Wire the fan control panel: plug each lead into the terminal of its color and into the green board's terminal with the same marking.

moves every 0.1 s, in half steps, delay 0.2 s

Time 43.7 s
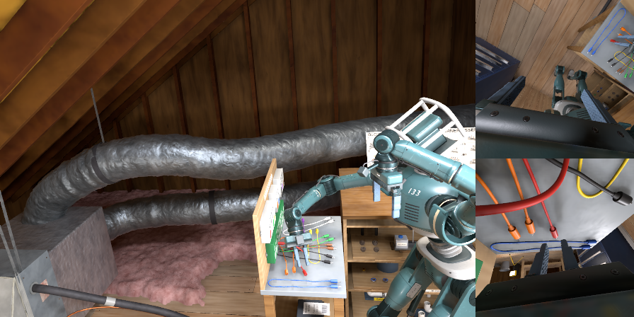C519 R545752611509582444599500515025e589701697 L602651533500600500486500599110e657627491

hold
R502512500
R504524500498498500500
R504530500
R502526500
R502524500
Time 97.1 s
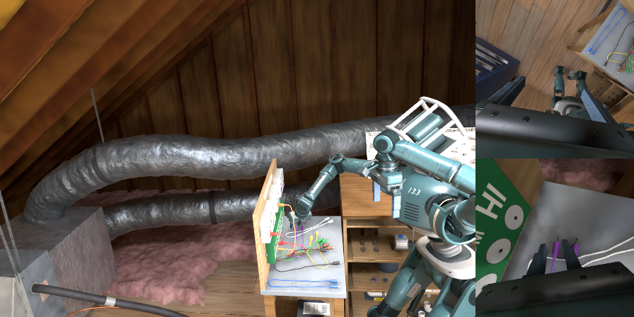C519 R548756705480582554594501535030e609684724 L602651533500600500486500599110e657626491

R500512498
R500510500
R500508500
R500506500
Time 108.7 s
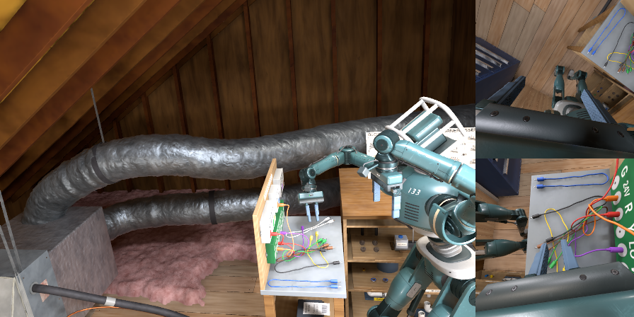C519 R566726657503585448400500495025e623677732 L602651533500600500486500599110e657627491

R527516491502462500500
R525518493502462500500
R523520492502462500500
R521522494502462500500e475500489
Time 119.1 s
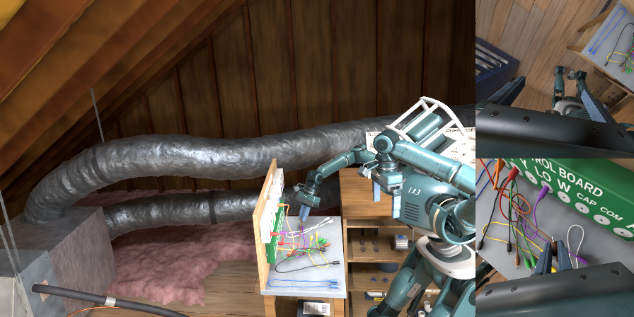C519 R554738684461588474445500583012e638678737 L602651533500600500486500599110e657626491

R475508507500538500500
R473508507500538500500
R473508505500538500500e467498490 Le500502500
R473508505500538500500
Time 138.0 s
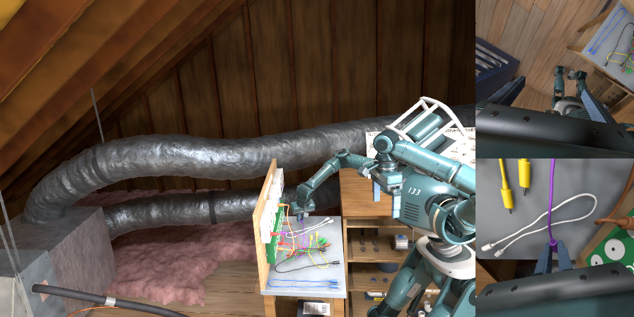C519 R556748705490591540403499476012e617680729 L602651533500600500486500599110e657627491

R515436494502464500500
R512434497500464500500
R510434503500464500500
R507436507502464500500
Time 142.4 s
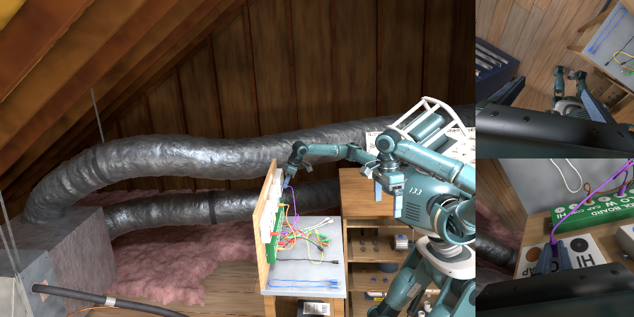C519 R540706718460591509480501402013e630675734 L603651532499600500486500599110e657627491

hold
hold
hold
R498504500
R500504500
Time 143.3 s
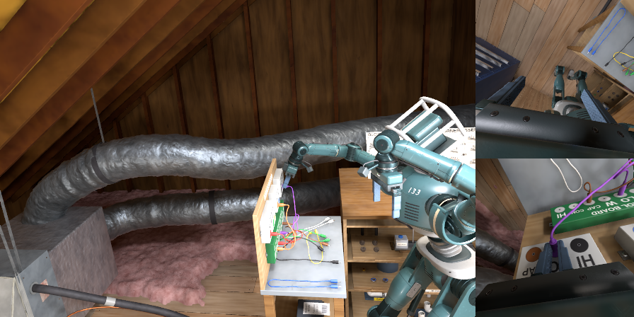C519 R540706718459591509480501402012e630675735 L602651533500600500486500599110e657627491

hold
hold
R502500500500500500503
R504496498500498500500
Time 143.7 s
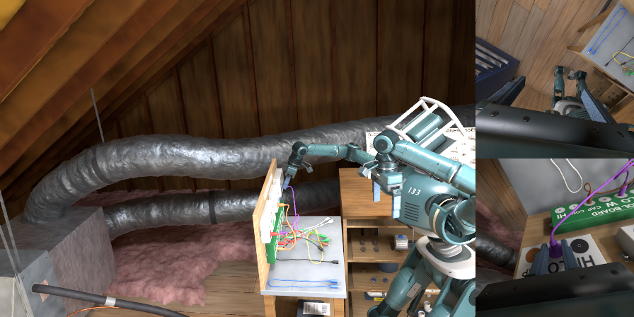C519 R540706718460591509480501402025e630675735 L602651533500600500486500599110e657627491

R511486495498498498500
R530482487498496496500
R551486475499492492500
R568502461499490488500
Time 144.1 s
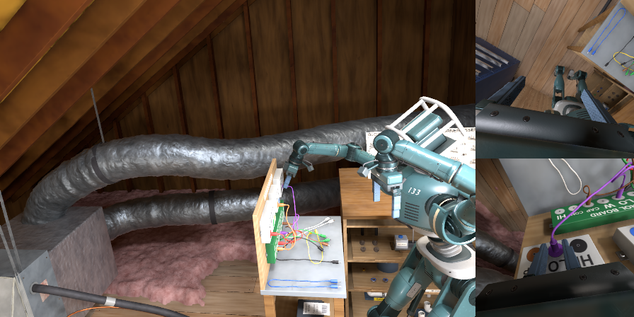C519 R541705717461592508481500402028e631675735 L602651533500600500486500599110e657627491

R575524452497488486500
R574544443498486484500
R571554441498486482500
R565562440498486480500
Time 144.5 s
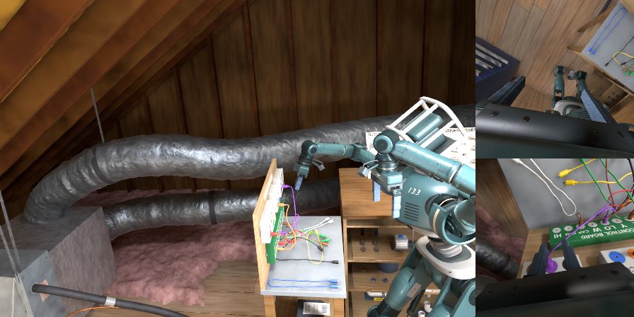C519 R556707708468595504489501401028e637676737 L602651533500600500486500599110e657627491

R556568442498486480500
R548572441498484482500
R542576440500484484500
R536580441500486482500
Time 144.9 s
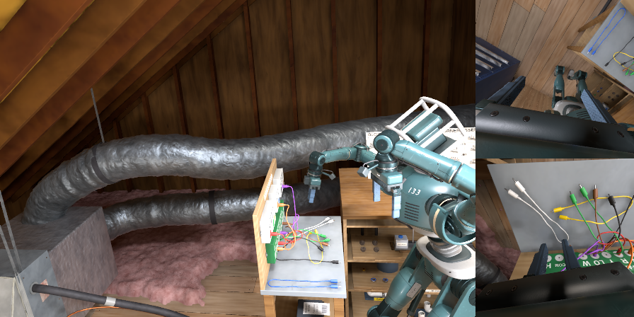C519 R570721695482598501500501400028e640677737 L602651533500600500486500599110e657627491

R530582443500486482500
R521582450502486484500
R514576459502486484500
R509558473501488486500e453506485
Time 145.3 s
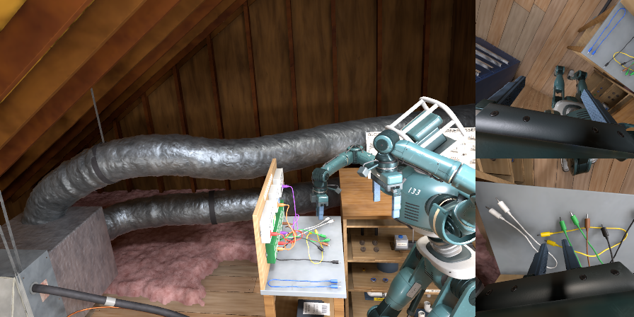C519 R577738683495600500512500401028e634678736 L602651533500600500486500599110e657627491

R503536486501492490500
R498518496501494494500
R500510500
R500504500
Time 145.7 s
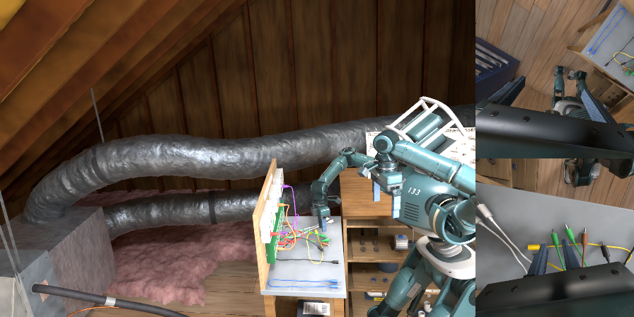C519 R579749678504600501519500402028e625680733 L602651533500600500486500599110e657627491

hold
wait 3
R498508500500498500500
R498518500500496502500
R498524500
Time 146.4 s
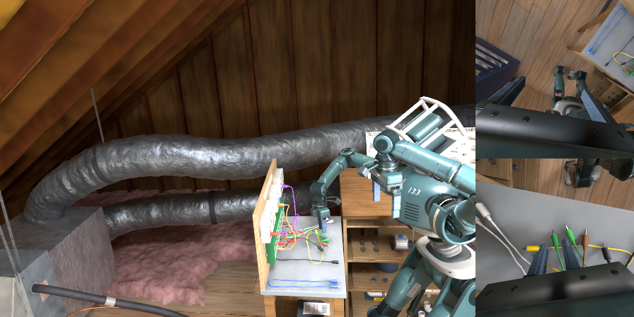C519 R579750678505600501520500402028e624680732 L602651533500600500486500599110e657627491

R500526500
R500522500
R500516500
R500510498
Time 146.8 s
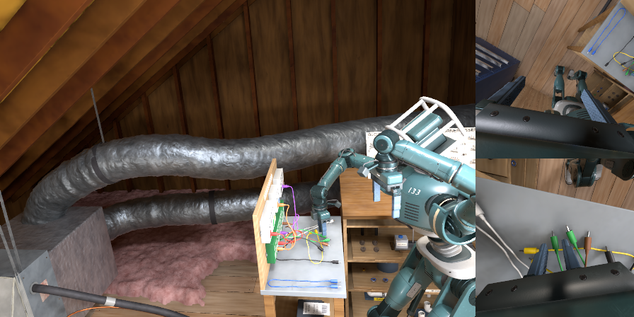C519 R579755678504600501522500402028e623681732 L602651533500600500486500599110e657627491

hold
R500502500
R500500500500500502472
hold
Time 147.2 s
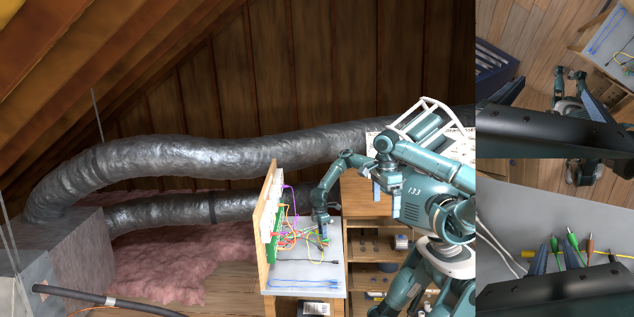C519 R579757678504600501522500402028e623682732 L602651533500600500486500599110e657627491

hold
hold
hold
hold
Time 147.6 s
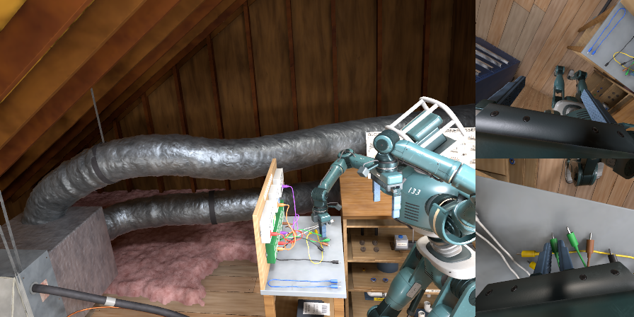C519 R579757678503600501522500402013e623682732 L602651533500600500486500599110e657627491

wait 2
R500488500500502498500
R500476500500506498500
R496466502500518496500
R494460501501530494500
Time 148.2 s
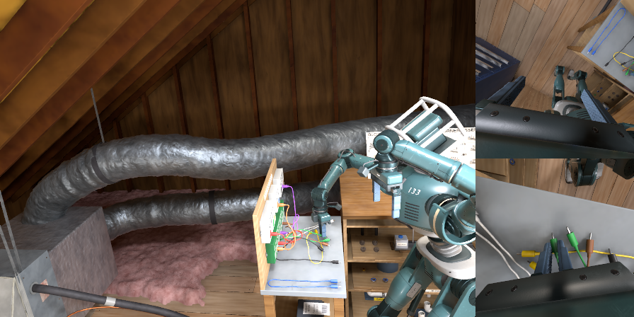C519 R579756678504600501521500402012e623681732 L602651533500600500486500599110e657627491

R492460501501538494500
R492460499501536494500
R495454491501528494500
R496444483500522496500
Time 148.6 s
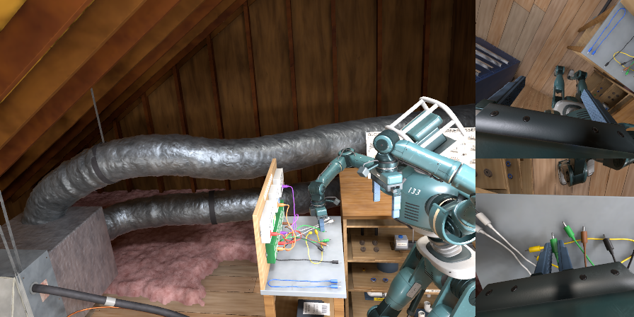C519 R577748678507600500501500400012e623680732 L602651533500600500486500599110e657627491

R497438476498526496500
R495436471499532494500e481480490 Le500500500
R493438469499536494500
R492442463497536494500
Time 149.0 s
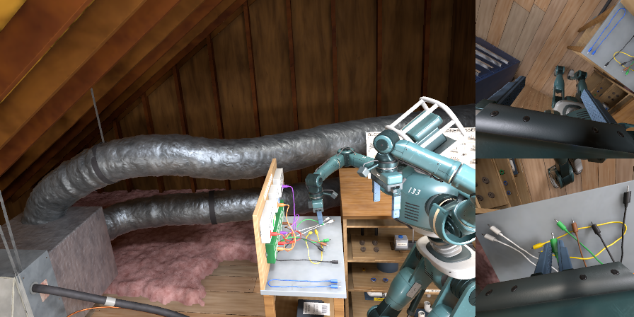C519 R576737675510599498481500402012e621678731 L602651533500600500486500599110e657627491

R492458459497536494500
R494472459497534494500
R495486473498522496500
hold
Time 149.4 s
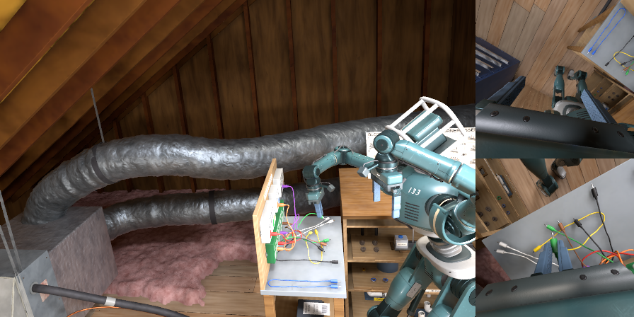C519 R575725667513599493455500411012e615675728 L602651533500600500486500599110e657627491

R500500500
hold
hold
hold
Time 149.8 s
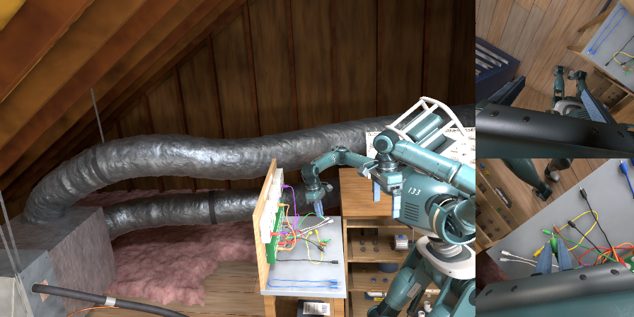C519 R574723664515599491446501416012e613674726 L602651533500600500486500599110e657627491

R500500498500502500500
R499502492498508500500
R496502481498514498500
R495502473498524498500
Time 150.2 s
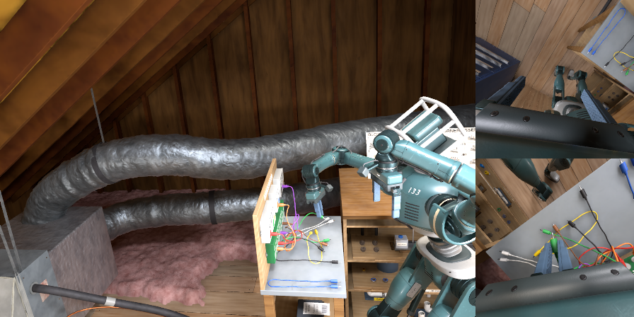C519 R574723664514599491446501416012e613674726 L602651533500600500486500599110e657627491

R493502467496534496500
R492500463494538495500
R490500459494540495500
R487502454494540495500
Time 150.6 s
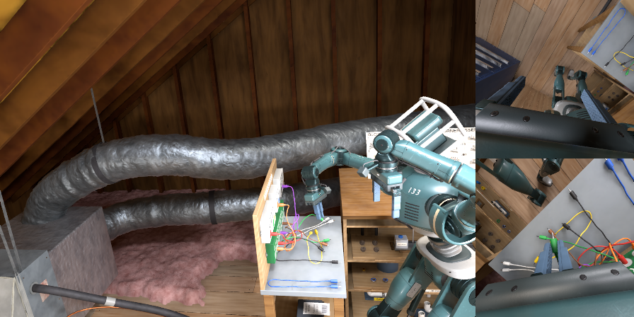C519 R573723658514598487432500427012e610674725 L602651533500600500486500599110e657627491

R481500452494538497500e476490479
R479500450494538497500e474490477
R477498449494538497500
R473500447494538497500
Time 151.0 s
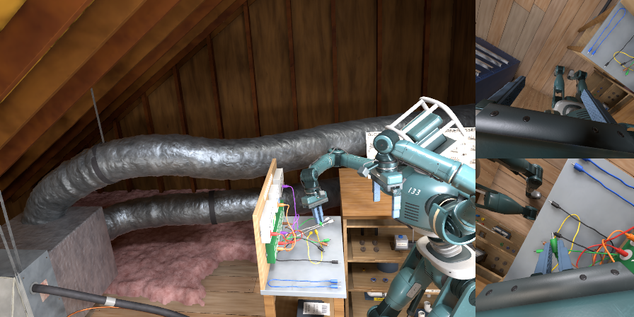C519 R570724649512597479413500450012e606674721 L602651533500600500486500599110e657627491

R469500447494538497500
R469500447494538499500
R467498448494540499500
R467500450492540499500
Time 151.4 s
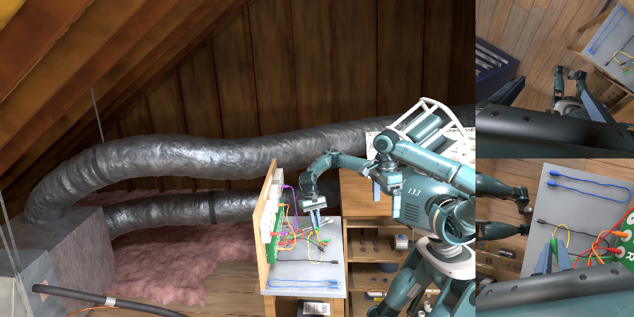C519 R564724637507596473403500477012e599673716 L602651533500600500486500599110e657627491

R469500452492538501500
R470500457494538501500
R474502459494538501500
R480510462494540501500
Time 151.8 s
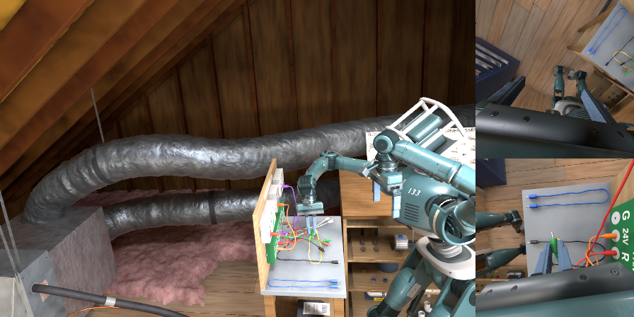C519 R557724626498594467400500506012e594673710 L602651533500600500486500599110e657627491

R485516466494540501500
R489520475494538501500e490500485
R490522481494538501500e491500487
R491526487494538503500e493504489
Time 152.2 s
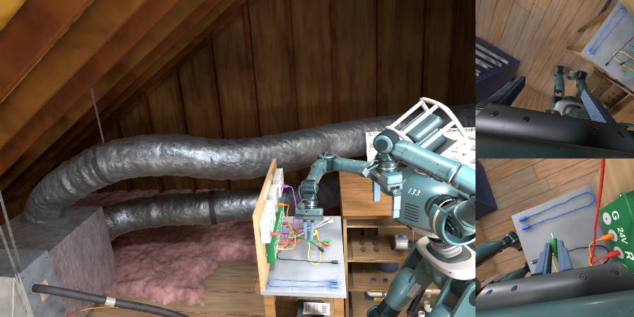C519 R552726618487593465406500535012e590674705 L602651533500600500486500599110e657627491

R493530493496540504500
R492532499496540504500
R490530501496538504500
R486526503496538504500
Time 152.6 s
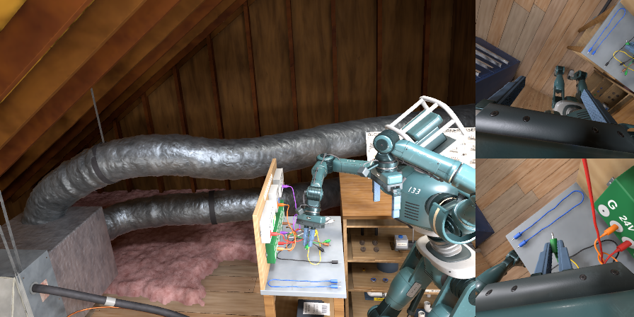C519 R550731615474591467420500561012e589674703 L602651533500600500486500599110e657626491

R483526504496540504500
R475520505495540506500
R467516507497540506500
R461508508497540506500
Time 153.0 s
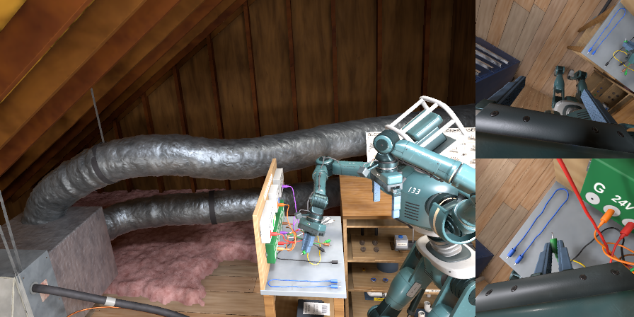C519 R547737615463589473441500581012e588678701 L602651533500600500486500599110e657626491

R457506510497538506500e488504479
R457504510497538506500e487498474
R457504510497540506500
R459504508499540506500
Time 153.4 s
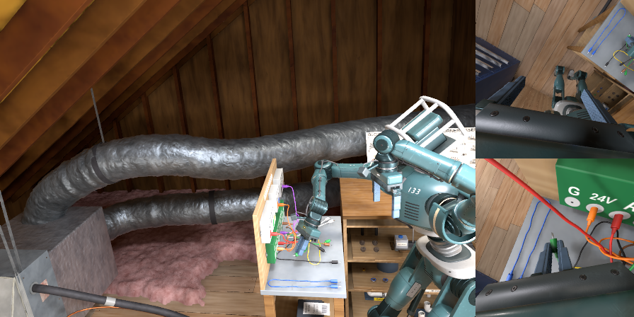C519 R539740617453587484467500595012e585680697 L602651533500600500486500599110e657626491

R463506508499538506500
R467506507499538506500
R473504505499536506500
R482502502502528504500
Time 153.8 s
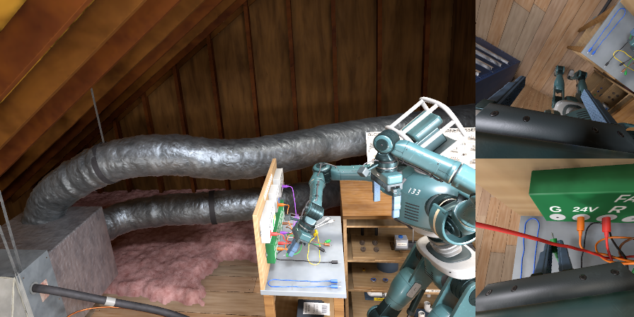C519 R530741619446584498497500600012e582681690 L602651533500600500486500599110e657627491

R490502501502518502500
R494500501500508502500
R498500502500504502500
hold
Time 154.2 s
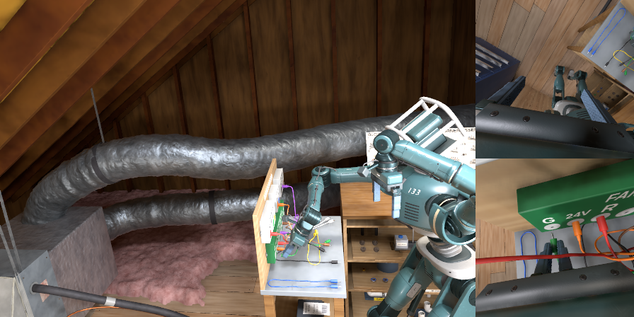C519 R526741620444582510518500598012e580683684 L602651533500600500486500599110e657627491

hold
hold
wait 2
R498500500
R496500500
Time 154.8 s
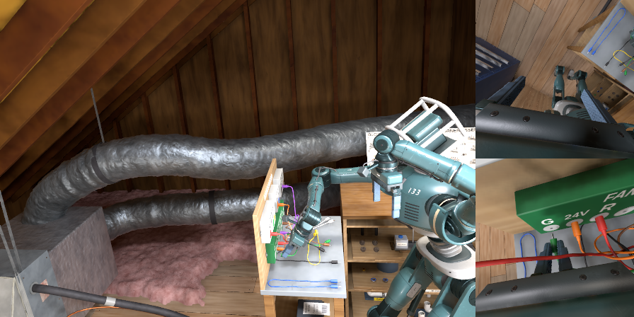C519 R525741620444582511520500598012e580683683 L602651533500600500486500599110e657627491

R494498501
R492498501
R490498503
R490500503
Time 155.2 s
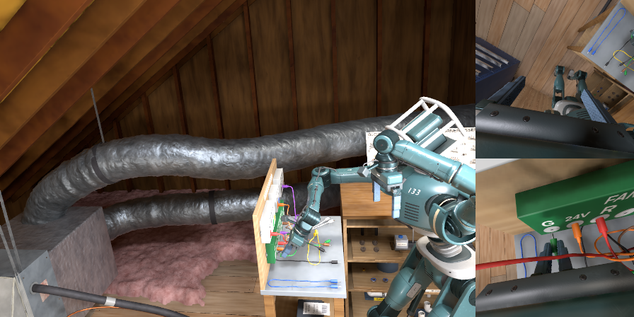C519 R524741620444582511520500598012e580683683 L602651533500600500486500599110e657627491

R488500503
R488500503
R488498503
R486498503
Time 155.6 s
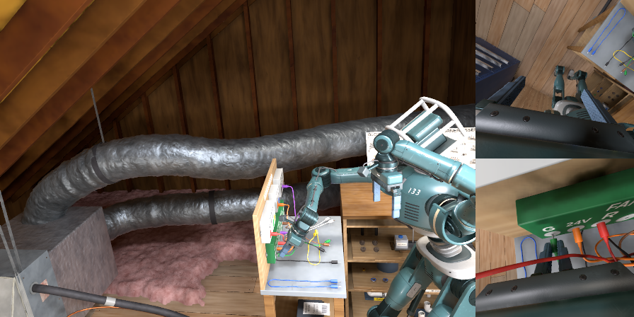C519 R522741621444582511520500598012e580683683 L602651533500600500486500599110e657627491

R482500502
R481500504e498494496
R479500504
R475500505
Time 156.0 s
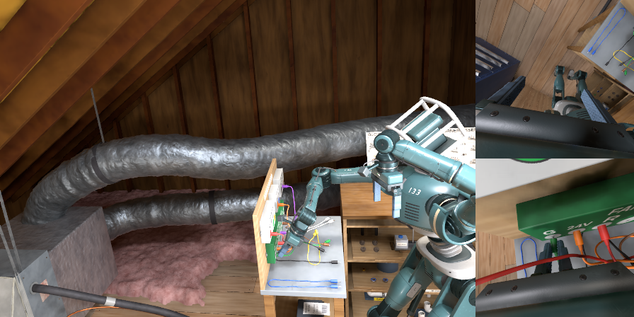C519 R521741621445583512520499598012e580683682 L602651533499600500486500599110e657627491

R471498505
R467498507
R467500507
R465500506
